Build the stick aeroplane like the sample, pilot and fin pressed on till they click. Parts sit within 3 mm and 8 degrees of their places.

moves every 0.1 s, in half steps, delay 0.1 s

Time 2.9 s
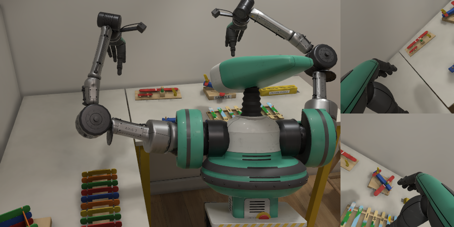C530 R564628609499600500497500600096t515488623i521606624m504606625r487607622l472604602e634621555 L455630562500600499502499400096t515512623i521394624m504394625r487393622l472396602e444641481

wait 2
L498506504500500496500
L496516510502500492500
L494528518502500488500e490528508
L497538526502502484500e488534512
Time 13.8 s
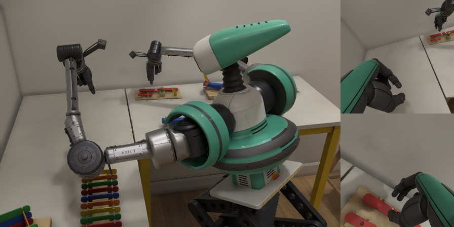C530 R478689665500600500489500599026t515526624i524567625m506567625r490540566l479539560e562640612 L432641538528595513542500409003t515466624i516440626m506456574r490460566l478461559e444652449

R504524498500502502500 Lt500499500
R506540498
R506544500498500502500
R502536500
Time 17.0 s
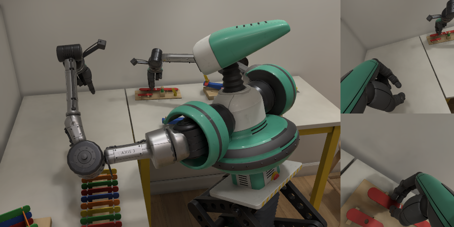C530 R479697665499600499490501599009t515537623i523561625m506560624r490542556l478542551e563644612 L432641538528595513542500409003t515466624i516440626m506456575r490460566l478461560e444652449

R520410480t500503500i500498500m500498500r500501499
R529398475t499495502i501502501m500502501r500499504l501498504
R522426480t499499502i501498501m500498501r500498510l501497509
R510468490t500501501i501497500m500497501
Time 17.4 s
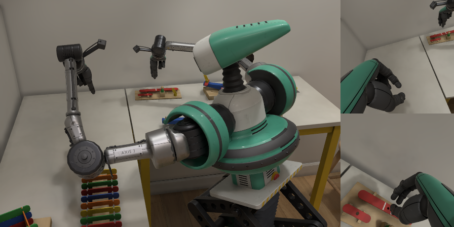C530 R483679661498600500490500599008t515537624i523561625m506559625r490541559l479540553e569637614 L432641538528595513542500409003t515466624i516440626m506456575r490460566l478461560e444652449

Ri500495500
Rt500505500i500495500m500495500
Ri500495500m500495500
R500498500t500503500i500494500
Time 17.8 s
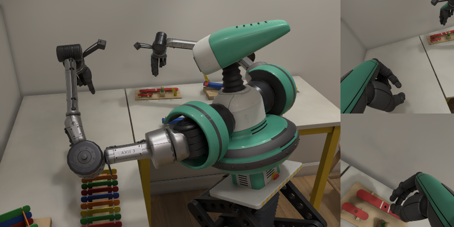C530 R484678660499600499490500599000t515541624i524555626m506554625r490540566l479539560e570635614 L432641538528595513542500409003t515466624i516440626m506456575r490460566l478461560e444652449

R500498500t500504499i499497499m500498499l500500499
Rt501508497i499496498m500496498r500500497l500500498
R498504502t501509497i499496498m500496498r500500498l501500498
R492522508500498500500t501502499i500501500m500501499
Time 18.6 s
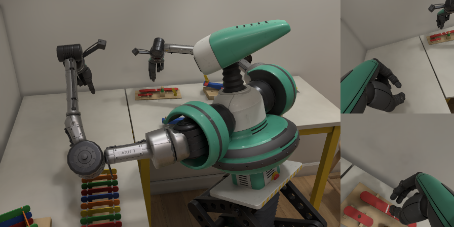C530 R480687663499600500487500599015t515532624i524562626m507563625r490540565l479539559e567639613 L432641538528595513542500409003t515466624i516440626m506456575r490460566l478461560e444652449

hold
hold
hold
R502500500
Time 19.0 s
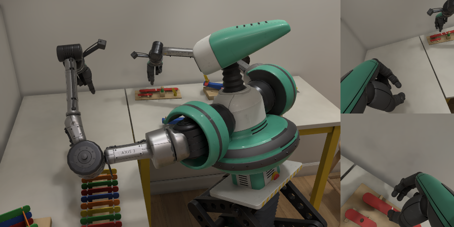C530 R479690664499600500486500599026t515526625i524567625m507567626r490540566l479539559e564641613 L432641538528595513542500409003t515466624i516440626m506456575r490460566l478461560e444652449

hold
R502510500
R502528500
R502542500500498500500
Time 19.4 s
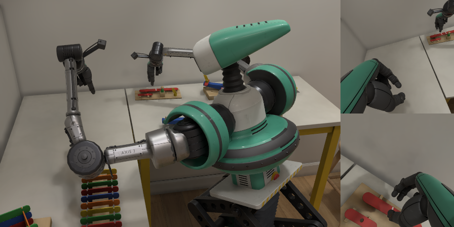C530 R479691664499600500487500599026t515526625i524567625m507567626r490540566l479539559e565641613 L432641538528595513542500409003t515466624i516440626m506456575r490460566l478461560e444652449

R500542500
R500534500
R500522498
R500512498
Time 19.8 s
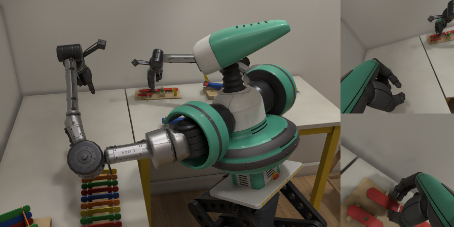C530 R479699665499600500486500599026t515526625i524567625m507567626r490540566l479539559e565644613 L432641538528595513542500409003t515466624i516440626m506456575r490460566l478461560e444652449

hold
hold
Rt500505500i500497500m500497500
Rt500507500i500495500m500494500
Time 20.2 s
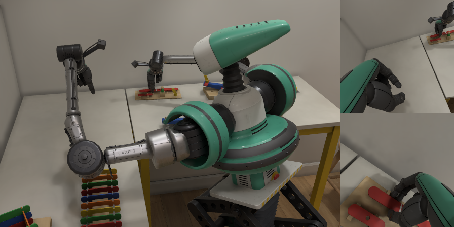C530 R479700664499600500486500599026t515526625i524567625m507567626r490540566l479539559e564645613 L432641538528595513542500409003t515466624i516440626m506456575r490460566l478461560e444652449

hold
Rt500503499i499499500m500498499
Rt500508498i499498499m500497498r500500499l500501499
Rt500509497i499497499r500500497l501501498
Rt500509498i500496499m499495499l501500497
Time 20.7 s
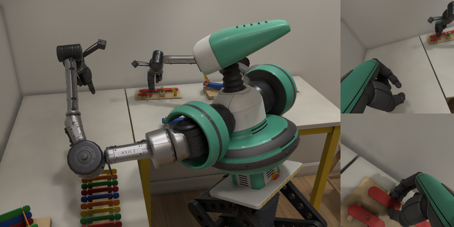C530 R479700664499600500486500599020t515530625i524565625m507564626r490540565l478539558e564645613 L432641538528595513542500409003t515466624i516440626m506456575r490460566l478461560e444652449

Rm499495499r500500497l501500497
Rr500500497
Rr500500497l500501498
Rt501505499i499498500m500497499l500501498
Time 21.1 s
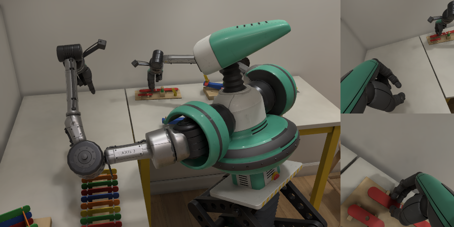C530 R479700664499600500486500599012t515535624i524561625m506562625r490540561l479540555e565645613 L432641538528595513542500409003t515466624i516440626m506456575r490460566l478461560e444652449

Rt501505498r500501497l500501498
hold
Ri500499499r500501498l500501498
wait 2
Rm500497499r500501499l500501499
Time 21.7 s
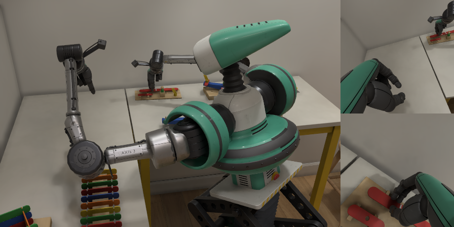C530 R479700664499600500486499599011t515535623i523560624m506562625r490542557l478542551e565645613 L432641538528595513542500409003t515466624i516440626m506456575r490460566l478461560e444652449

hold
hold
Rr499501499
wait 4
R500502500
hold
R500500500
hold
R502498500
R502496500
R500494500
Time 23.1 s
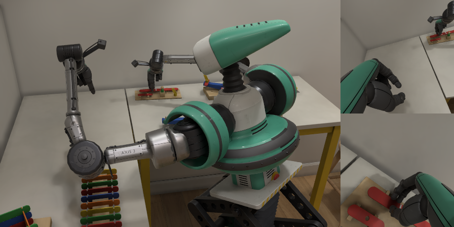C530 R479700664499600500486500599011t515535623i523560624m506562625r489543556l478542551e565645613 L432641538528595513542500409003t515466624i516440626m506456575r490460566l478461560e444652449

R500492500
R500492500
R500492500
R500494500
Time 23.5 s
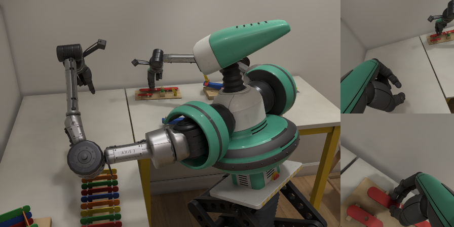C530 R479698665499600500486500599011t516535623i523560624m506562625r489543556l478542551e565644613 L432641538528595513542500409003t515466624i516440626m506456575r490460566l478461560e444652449

R500496500
hold
hold
R500478498
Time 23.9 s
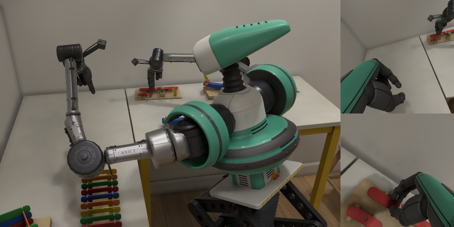C530 R479698665499600500486500599011t516535623i523560624m506562625r489543556l478542551e565644613 L432641538528595513542500409003t515466624i516440626m506456575r490460566l478461560e444652449

R500456496
R500432490500498500500
R502422480500496498500
R503416466500494500500
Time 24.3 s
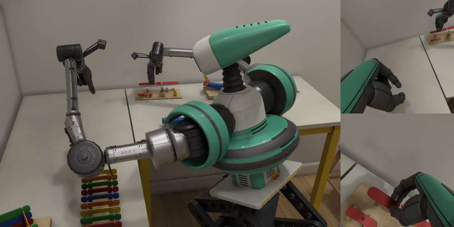C530 R479688663499600500485500599011t516535623i523560624m506562625r489543556l478542551e565641613 L432641538528595513542500409003t515466624i516440626m506456575r490460566l478461560e444652449

R503422452500492500500
R505442432500482500500
R508462414498472500500
R510478404498468498500
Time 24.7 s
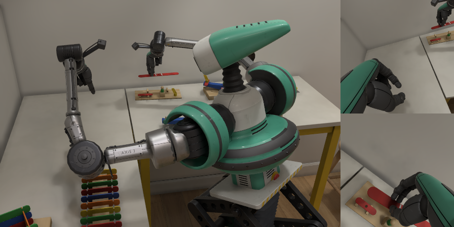C530 R480674652499600501475499597011t516535623i523560624m506562625r489543556l478542551e570634614 L432641538528595513542500409003t515466624i516440626m506456575r490460566l478461560e444652449

R510482400498470498500
R508486398498470500500
R508490406498472500500
R505494440500480500500
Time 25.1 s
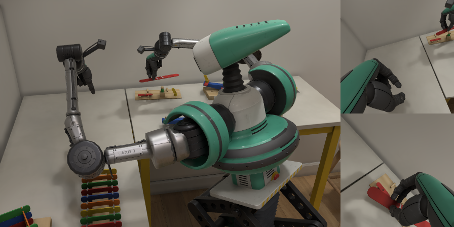C530 R481670631499600500455499589011t516535623i523560624m506562625r489543556l478542551e578633616 L432641538528595513542500409003t515466624i516440626m506456575r490460566l478461560e444652449

R502498476
hold
hold
B500500499
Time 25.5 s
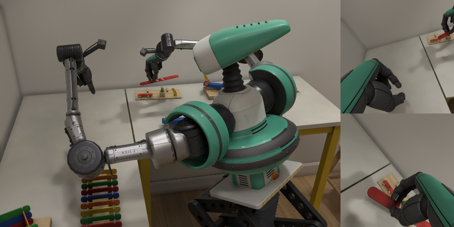C530 R482670626499600501450499586011t516535623i523560624m506562625r489543556l478542551e579632616 L432641538528595513542500409003t515466624i516440626m506456575r490460566l478461560e444652449

R500500500498500500500 B500497490
B499491475
B498485457
B497481443
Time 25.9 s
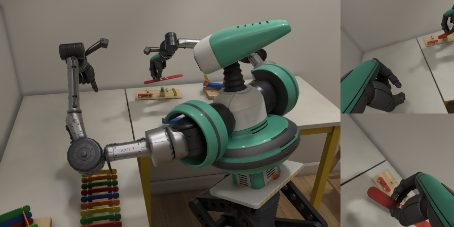C530 R489670631500600500454500589011t516535623i523560624m506562625r489543556l478542551e584632617 L435642545529595512538500407003t515466624i516440626m506456575r490460566l478461560e444652454

B497479435
B497478434
B497480438
B497483448
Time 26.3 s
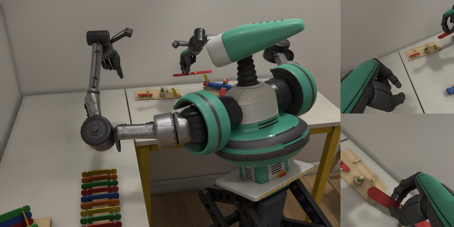C530 R525670649499600500471500596011t516535623i523560624m506562625r489543556l478542551e614632618 L456641575530595506520500402003t515466624i516440626m506456575r490460566l478461560e447652482

B498488464
B499494482
hold
hold
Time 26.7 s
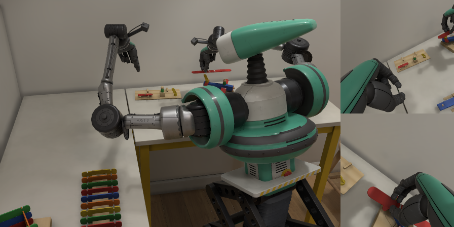C530 R543670655499600500479500598011t516535623i523560624m506562625r489543556l478542551e632633615 L469641588530595503511500401003t515466624i516440626m506456575r490460566l478461560e451652499

R498498498
hold
hold
hold
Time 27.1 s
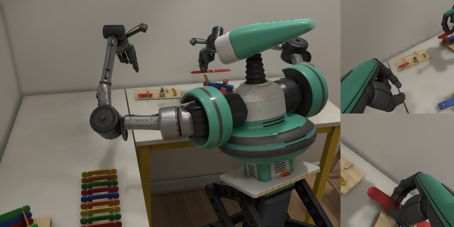C530 R542670655499600500479500598011t516535623i523560624m506562625r489543556l478542551e632632615 L468641588531595503511500401003t515466624i516440626m506456575r490460566l478461560e451652498

hold
R487500458500486500500 L528528497
R476502415500474500500 L558558495
R472504393500466502500 L572572491500502500500
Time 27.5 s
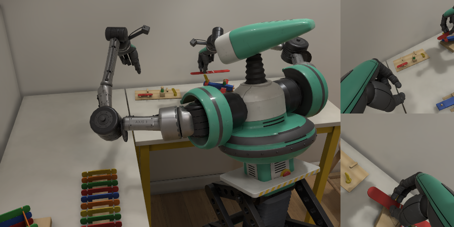C530 R541670650499600500473500596011t516535623i523560624m506562625r489543556l478542551e632632615 L471645587531595503511500401003t515466624i516440626m506456575r490460566l478461560e451653497

R472502393500466502500 L570570491
R474504393500466500500 L570572491
R476504393498464500500 L570572493
R478504394498464502500 L570570491
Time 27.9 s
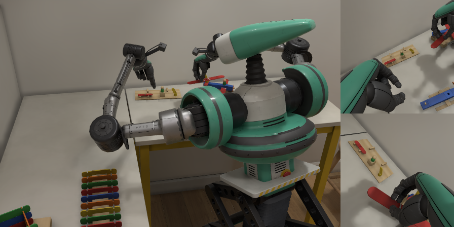C530 R535671628499600501451499587011t516535623i523560624m506562625r489543556l478542551e633633615 L486660586530595504511500401003t515466624i516440626m506456575r490460566l478461560e452658490

R480504394498464502500 L570570491500502498500
R482506394500462502500 L566574493
R482504396500462500500e482494502 L560576493500502500500
R484504398498462500500e478494502 L544570495
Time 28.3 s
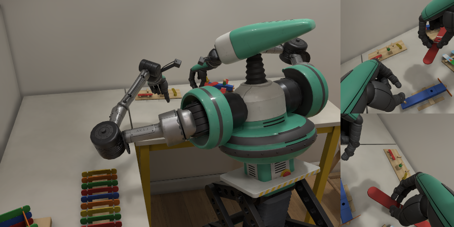C530 R531672605497600500429498571011t516535623i523560624m506562625r489543556l478542551e631633615 L500675585531595503510500401003t515466624i516440626m506456575r490460566l478461560e453662487

R486504398498462502500e478494502 L524560496
R490506402498464502500 L510538498
R492504404500464502500
R492504408500462500500
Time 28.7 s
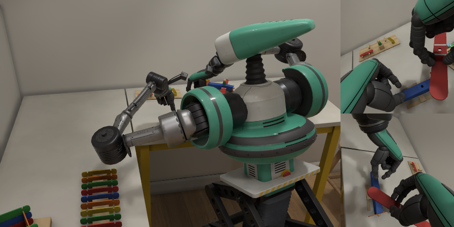C530 R528673585497600499413498550011t516535623i523560624m506562625r489543556l478542551e626632616 L504686584530595503510500401003t515466624i516440626m506456575r490460566l478461560e454665485

R494506408500462500500
R494506412498462502500
R496506416498462502500
R498508422498462502500 L500500500
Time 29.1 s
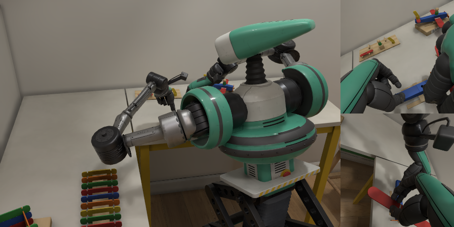C530 R526674566497600499403497524011t516535623i523560624m506562625r489543556l478542551e618632616 L504686584530595503510500401003t515466624i516440626m506456575r490460566l478461560e454665485

R497516430500464502500
R495530444500470502500
R493546458500476500500
R490560476498482500500
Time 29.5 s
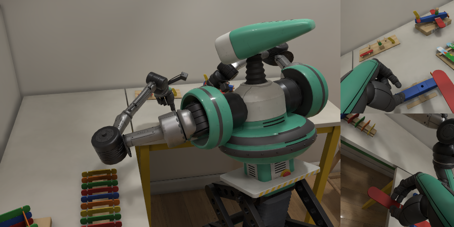C530 R525679552496600498400496501011t516535623i523560624m506562625r489543556l478542551e611635615 L504686584530595503510500401003t515466624i516440626m506456575r490460566l478461560e454665485

R490566490498486500500
R492570496500490502500
R492566498500492502500
R496542500500494500500
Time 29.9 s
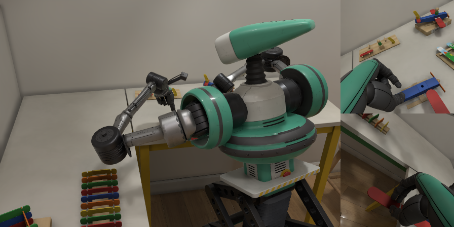C530 R523693550497600498400496491011t516535623i523560624m506562625r489543556l478542551e608642616 L504686584530595503510500401003t515466624i516440626m506456575r490460566l478461560e454665485

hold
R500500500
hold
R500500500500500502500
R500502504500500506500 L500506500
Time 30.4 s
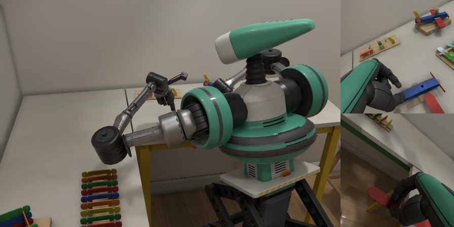C530 R523697550497600498401496489011t516535623i523560624m506562625r489543556l478542551e608645616 L504686584530595503510500401003t515466624i516440626m506456575r490460566l478461560e454665485

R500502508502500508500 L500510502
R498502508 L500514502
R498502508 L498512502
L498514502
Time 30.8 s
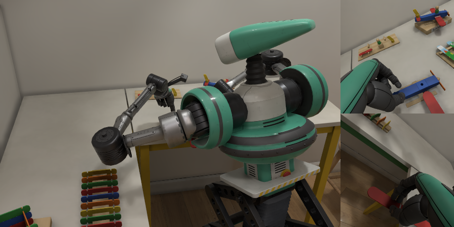C530 R522698551493600498401493489011t516535623i523560624m506562625r489543556l478542551e610646616 L504688585530595503510500401003t515466624i516440626m506456575r490460566l478461560e454666485

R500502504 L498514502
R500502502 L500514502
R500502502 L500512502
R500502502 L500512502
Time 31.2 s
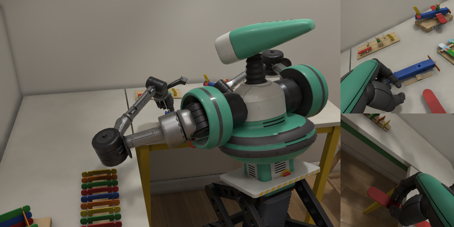C530 R522698552493600498401493489011t516535623i523560624m506562625r489543556l478542551e611647616 L504691585530595503510500401003t515466624i516440626m506456575r490460566l478461560e454666485

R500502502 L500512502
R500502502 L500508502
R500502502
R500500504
